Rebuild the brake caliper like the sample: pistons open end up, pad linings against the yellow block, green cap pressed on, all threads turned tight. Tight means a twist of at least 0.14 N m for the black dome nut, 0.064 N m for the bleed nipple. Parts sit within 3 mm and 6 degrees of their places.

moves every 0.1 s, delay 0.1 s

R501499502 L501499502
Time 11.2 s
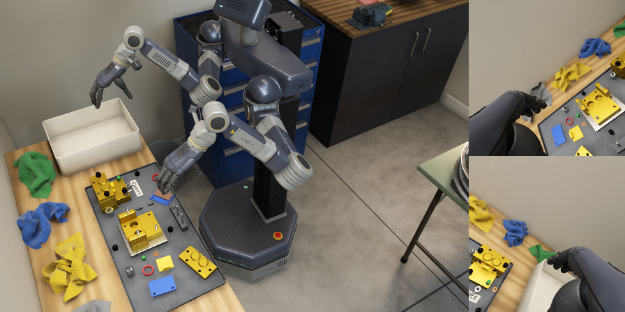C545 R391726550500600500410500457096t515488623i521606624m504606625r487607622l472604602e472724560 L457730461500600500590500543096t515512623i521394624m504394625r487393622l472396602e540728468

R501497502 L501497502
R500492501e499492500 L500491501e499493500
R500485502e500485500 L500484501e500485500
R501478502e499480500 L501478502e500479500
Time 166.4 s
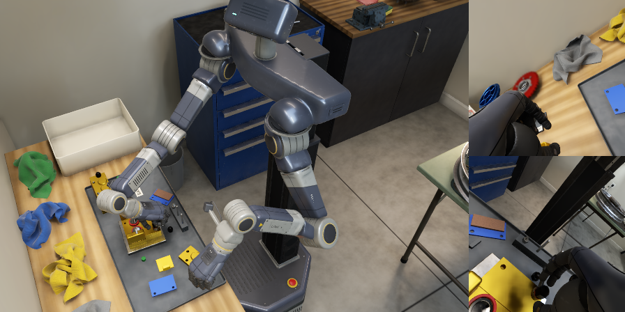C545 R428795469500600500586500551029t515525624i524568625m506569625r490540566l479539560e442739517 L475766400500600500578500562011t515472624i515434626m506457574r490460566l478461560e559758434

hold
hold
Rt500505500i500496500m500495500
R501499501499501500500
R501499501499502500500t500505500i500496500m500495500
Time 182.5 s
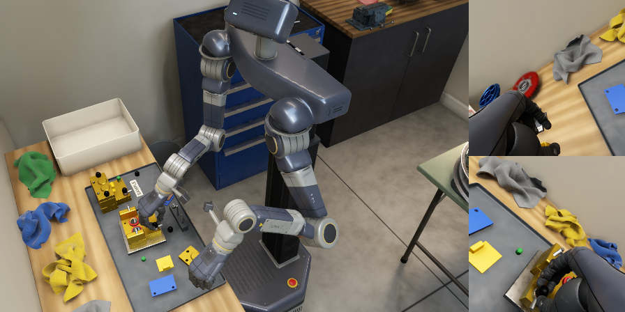C545 R428796469500600500411500455009t513534623i525557625m506557625r490541558l478541552e475772552 L475766400500600500578500562011t515472624i515434626m506457574r490460566l478461560e558758434

R500499501500537500500t506522492r500501499l500501499
R500499501500528500500
R500499501500517500500
R500499501500507499500t509522491r500501499
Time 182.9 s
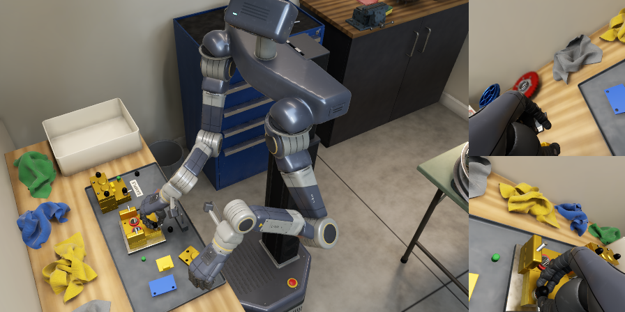C545 R428796469499600500400499503008t511534623i525557625m506557625r490542557l478542551e473770542 L475766400500600500578500562011t515472624i515434626m506457574r490460566l478461560e558758434

hold
Rt510522491i497488495r499501499
hold
R500499501500502500500t511525490i496486494m499489494
R500499501500506500500t511526489
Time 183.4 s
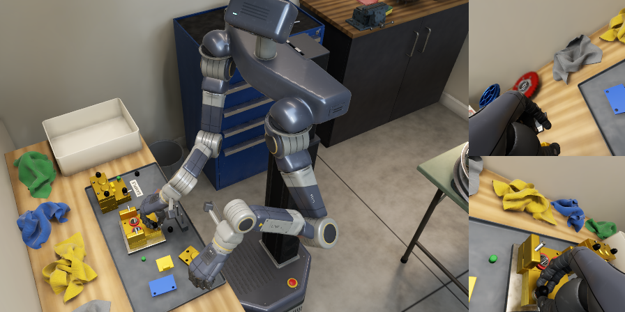C545 R428796469500600500400500506008t512534623i525557625m506557625r490543556l478542551e473769540 L475766400500600500578500562011t515472624i515434626m506457574r490460566l478461560e558758434

R500499501500513500500
R500499501500520500500t511526489
R500499501499521500500
R500499501499518500500
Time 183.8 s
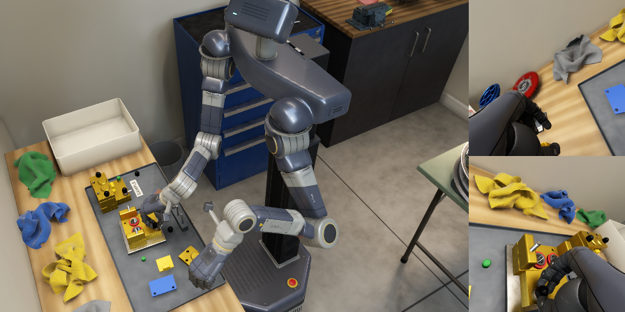C545 R428796469500600500403500525008t512534623i523557625m506557624r489543556l478542551e473767536 L475766400500600500578500562011t515472624i515434626m506457574r490460566l478461560e558758434

R500499501500512500500
R500499501500506500500
Rt512527489i497485494m500490495
hold
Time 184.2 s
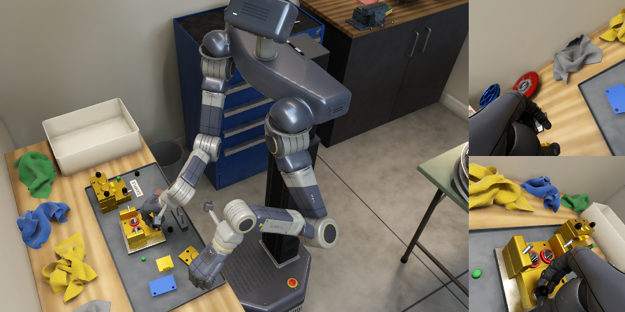C545 R428796469500600500409500542008t512534623i523557625m506557624r489543556l478542551e473765531 L475766400500600500578500562011t515472624i515434626m506457574r490460566l478461560e558758434

hold
R500500500500504500500
R500500500500509500500
R500500500500516500500t513527488
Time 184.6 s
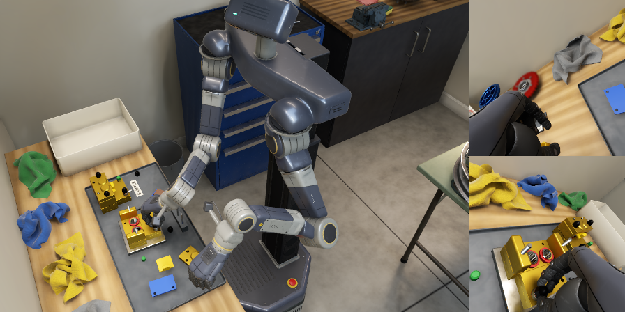C545 R429796469499600500411499546008t513534623i523557625m507557624r489543556l478542551e473765530 L475766400500600500578500562011t515472624i515434626m506457574r490460566l478461560e558758434

R500500500500521499500
R500500501499520499500
R499499501499516500500
R499499501500509500500
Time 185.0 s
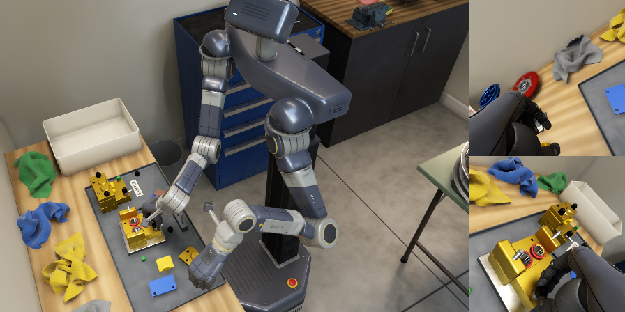C545 R429796469500600500427500569008t512534623i523557625m507557624r489543556l478542551e472761524 L475766400500600500578500562011t515472624i515434626m506457574r490460566l478461560e558758434

hold
Rt515527488
hold
R499500501499502500500
R499500501499504500500
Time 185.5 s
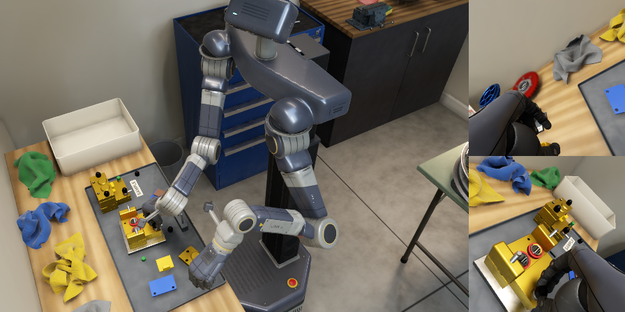C545 R429796469500600500431500572008t512534623i523557625m507557624r489543556l478542551e472759522 L475766400500600500578500562011t515472624i515434626m506457574r490460566l478461560e558758434

R499499500500507500500
R499499501500512500500e503491488
R499500501500515500500t516527488i497484493m498489495e509489484
R499500501500514500500e509489484
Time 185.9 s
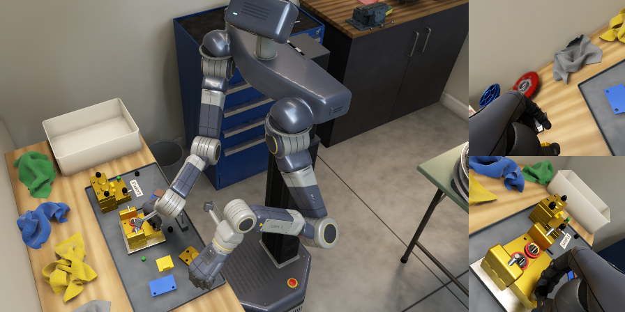C545 R429796469500600500439500579008t512534623i523557625m507557624r489543556l478542551e473757519 L475766400500600500578500562011t515472624i515434626m506457574r490460566l478461560e558758434

R499500501499511500500
R499500501499507500500m500491496e503493493
hold
Ri496483492m501496498
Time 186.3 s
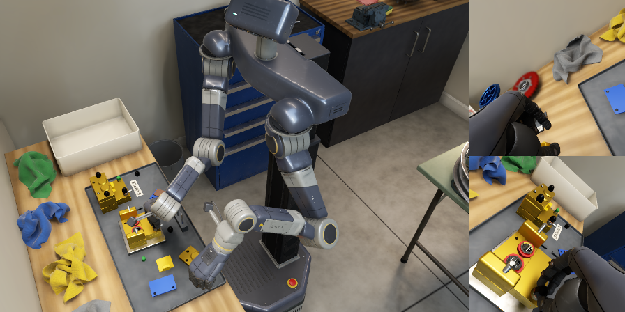C545 R429796469500600500452500588006t512534623i524558625m505553623r489543556l478542551e476754515 L475766400500600500578500562011t515472624i515434626m506457574r490460566l478461560e558758434

hold
R498500501500501500500
R497499501500504500500
R497499501499507500500t516527488i498482493e502493492
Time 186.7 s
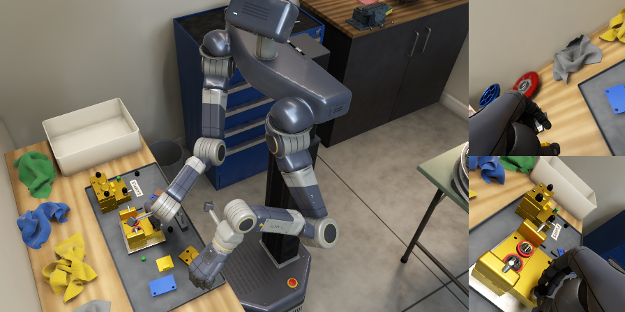C545 R429796469500600500452500588007t513535623i522560626m506553623r489543556l478542551e476754515 L475766400500600500578500562011t515472624i515434626m506457574r490460566l478461560e558758434

R497499501499509500500
R497499501500510501500e502490489
R497500501500508501500i497480491
hold
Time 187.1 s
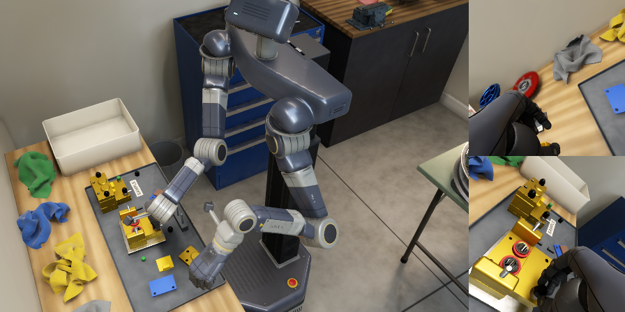C545 R429796469500600500463500593007t512535623i523559626m506553623r489543556l478542551e477751511 L476766400500600500578500562011t515472624i515434626m506457574r490460566l478461560e558758434

Ri497481492
hold
R497499501499502500500
R497499502499507500500e499493494
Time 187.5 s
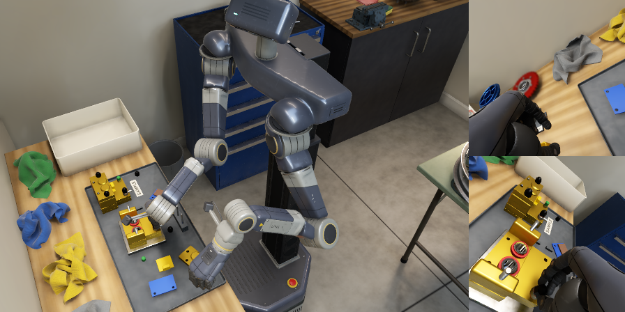C545 R429796469500600500465500594007t513535623i523560626m506553623r489543556l478542551e477750511 L475766400500600500578500562011t515472624i515434626m506457574r490460566l478461560e558758434

R497500502500511500500
R497500501500508500500
hold
Ri497480491m499496499
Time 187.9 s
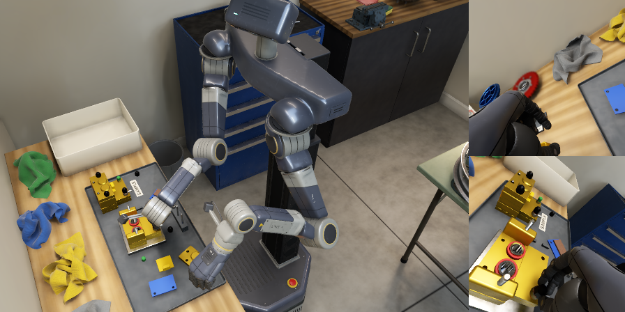C545 R429796469501600501475500597007t512535623i523560626m506553623r489543556l478542551e477747508 L475766400500600500578500562011t515472624i515434626m506457574r490460566l478461560e558758434

hold
Rt513520492i498484493m500498499
Rt505507498i499494498m500500499
R497499502t500499500i500501500m501502500
Rt501498500i499503500m501503500
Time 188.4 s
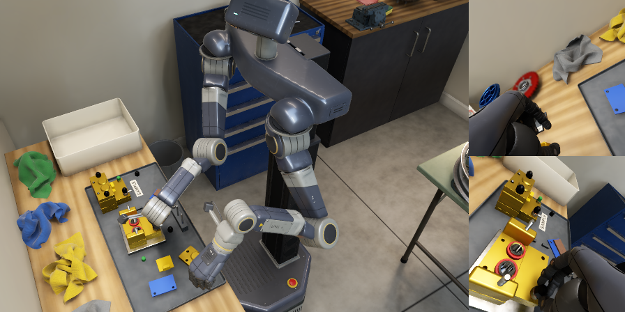C545 R429796469501600500475500597007t510535623i524560625m505553623r489543556l478542551e477747508 L475766400500600500578500562011t515472624i515434626m506457574r490460566l478461560e558758434

Rt502497500i499504500m501504500
Rt502496500i499504500m500505500
Rt504492501i500507500m500514502r500500503l501498504
Rt505492501i501505500m500515502r500499504l500499503
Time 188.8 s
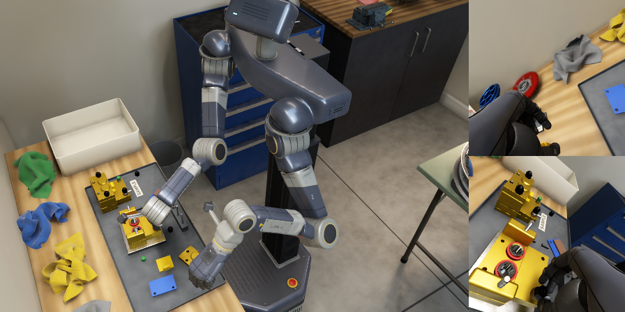C545 R429796469500600500476500597016t511530623i523564626m506558623r489543556l478542551e476747508 L475766400500600500578500562011t515472624i515434626m506457574r490460566l478461560e558758434

Rt504495501m500513502r501498507l501498506
Rt502499501m500503501r500499504
R501500501500499500500t500501500r500501504l500500503
R501500501500494500500r500500502l500500502
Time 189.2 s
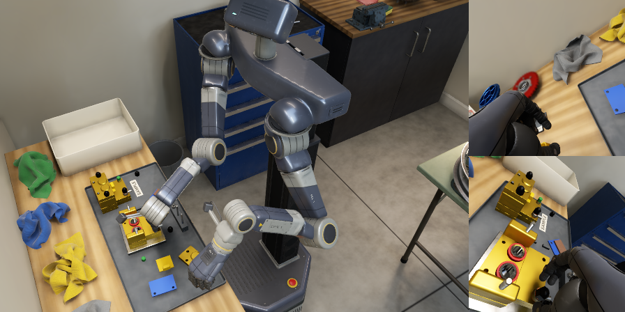C545 R428796469500600500476500597031t515524625i524568626m506571625r490541562l479539557e476747508 L475766400500600500578500562011t515472624i515434626m506457574r490460566l478461560e558758434

R501499502500488500500r500500502e509507505
R501499502500479500500
R501499502500471500500r500500502l501500501
R500499501500464501500r500499501
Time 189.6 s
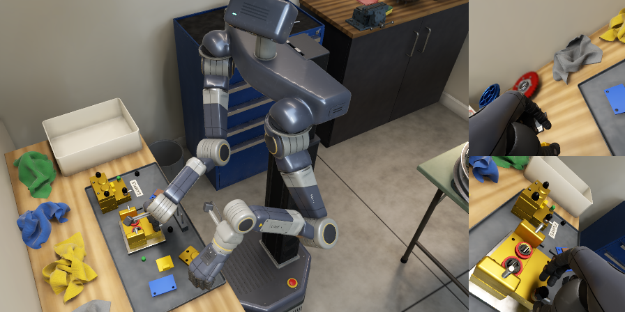C545 R429796469500600500452500588029t515525624i524569626m506569625r490541564l478539558e480751511 L475766400500600500578500562011t515472624i515434626m506457574r490460566l478461560e558758434

R500500501500461501500r500499501
R501500501500467500500
R501500501500477500500
R501500501500488500500
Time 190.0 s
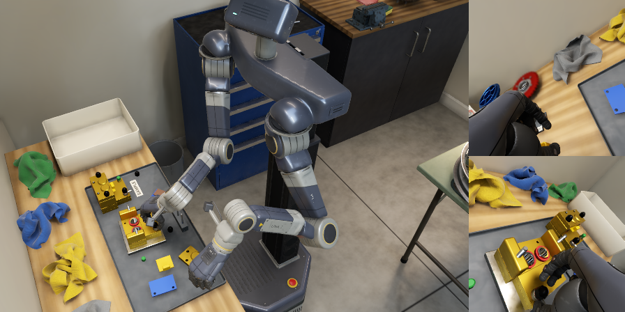C545 R429795469500600500415500553029t515525624i524569626m506569625r490540566l479539559e483762524 L475766400500600500578500562011t515472624i515434626m506457574r490460566l478461560e558758434

hold
hold
hold
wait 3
R499500502
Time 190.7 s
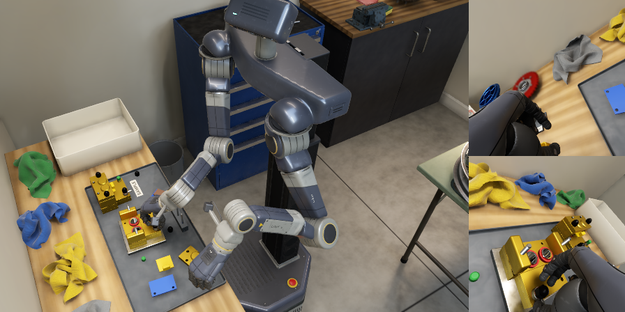C545 R429796469500600500412500547029t515525624i524569626m506569625r490540566l479539559e483763527 L475766400500600500578500562011t515472624i515434626m506457574r490460566l478461560e558758434

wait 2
R500499501
hold
Rt500504500i500494500m500495500
hold
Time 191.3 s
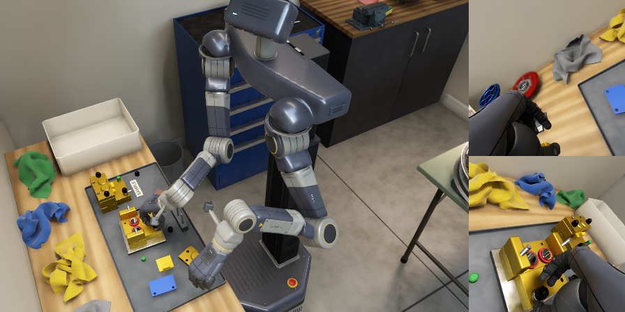C545 R428796469500600500412500547029t515525624i524568626m506569625r490540566l479539559e483763527 L475766400500600500578500562011t515472624i515434626m506457574r490460566l478461560e558758434

Rt500504500i500494500m500495500
Rt500504500i500494500m500495500
Rt500504500i500494500m500495500
Ri500494500m500495500
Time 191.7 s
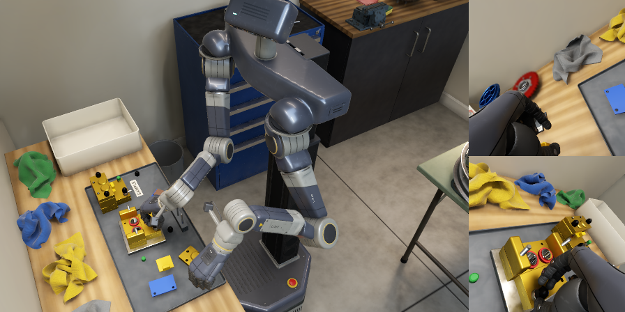C545 R428796469500600500412500547017t515530624i524561626m506562625r490540566l479539559e483763527 L475766400500600500578500562011t515472624i515434626m506457574r490460566l478461560e558758434

Rt500499500i500494500m500495500
Ri500499499m500495500
Rm500497500
Rt501512497i498493498m500496498r500500499
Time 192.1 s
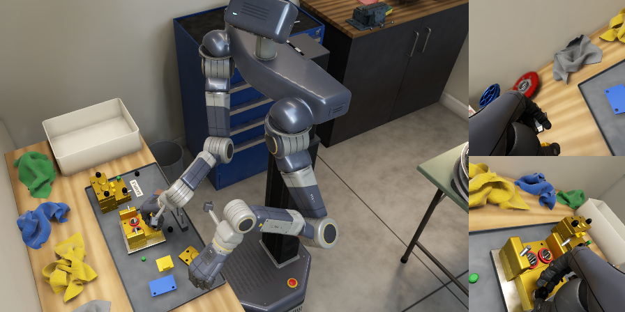C545 R428796469500600500412500547014t515529624i524558626m506557626r490540566l479539559e483763527 L475766400500600500578500562011t515472624i515434626m506457574r490460566l478461560e558758434

Rt502521494i498488496m500493495r500500497l500500497
Rt502522493i498487496m500492495
R501500501500502500500i497487495r500500497l501500497
R500499501500506500500m499491496r500500497l501501498
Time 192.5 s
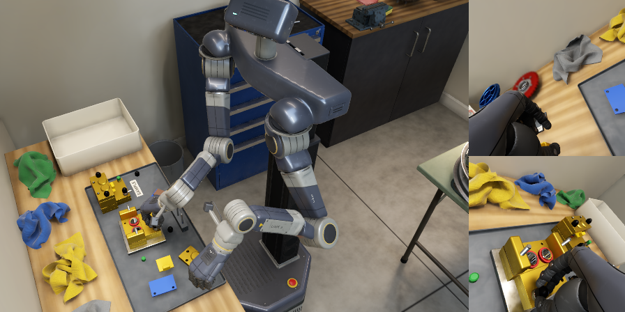C545 R428796469500600500412500547009t515532624i525556626m506557625r490540563l479539557e483763527 L475766400500600500578500562011t515472624i515434626m506457574r490460566l478461560e558758434

R500499501499513500500l501501498
R500499502499520500500r500500497l500500498
R501499502500525500500l500500498
R501500502500530500500t506519494r500501497l500500498
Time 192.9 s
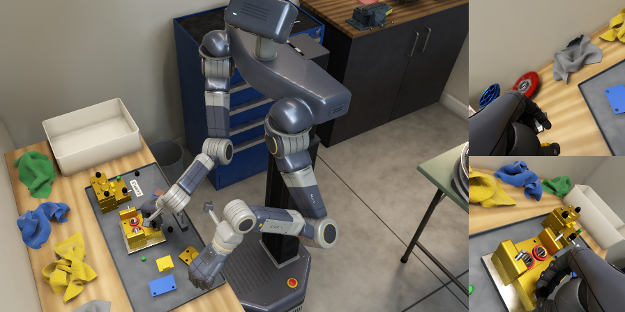C545 R428796469500600500425500567009t512532624i524556626m505556625r490540560l479540554e483760522 L475766400500600500578500562011t515472624i515434626m506457574r490460566l478461560e558758434

R501499502500528499500t508522493i497487495m500490495l500501498
R501499502500521499500t509520494m500491496r500501498l500501498
R500499501500513500500t510520493r500501498
Rt511523491i497486494m500490495l500501499
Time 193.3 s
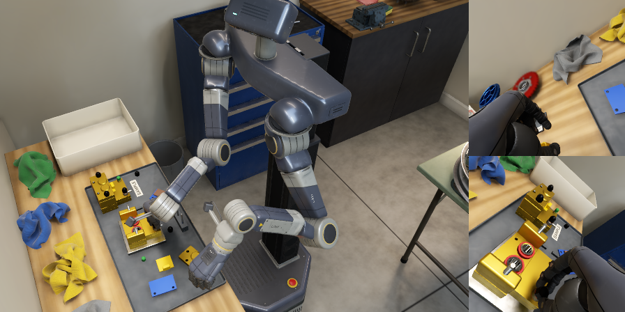C545 R428796469500600500454500589008t510533624i524555626m506556625r490541557l478541552e480752513 L475766400500600500578500562011t515472624i515434626m506457574r490460566l478461560e558758434

Rt512526490i496485494m500488494r499501499
Rt513527489i496485493r499502499
hold
R500499501499503500500t513527489i495484493m498487493
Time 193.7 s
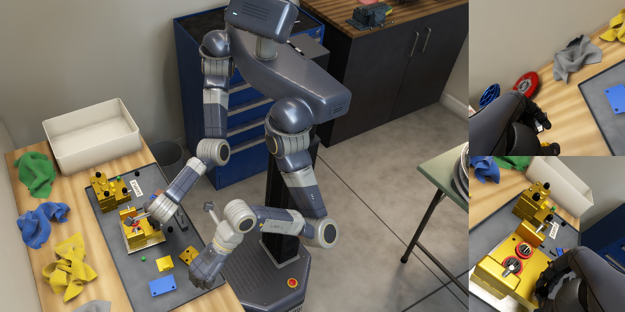C545 R429796469500600501456500590007t510533624i525554626m507556625r490543556l478542551e479751512 L475766400500600500578500562011t515472624i515434626m506457574r490460566l478461560e558758434

R500499501499506500500
R500499501500509500500t514527489i495484493
R500500501500512500500
R501500501500511500500t517527489m500488494
